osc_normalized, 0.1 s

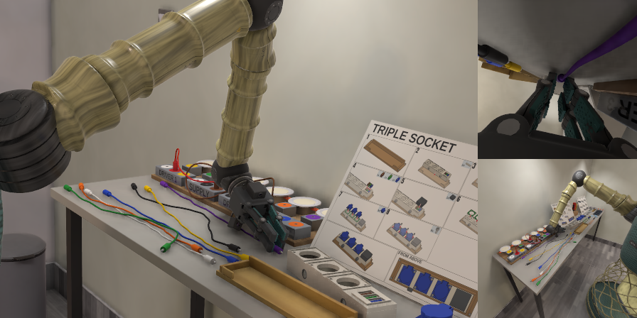R 589 -481 870, -60 -69 -40, 75 -66 1, 15. Camera -924 -935 1422, 91 33 -24, 35 -94 4

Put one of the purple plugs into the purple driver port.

[0.000, 0.000, 0.000, 0.000, 0.000, 0.000, 1.00]
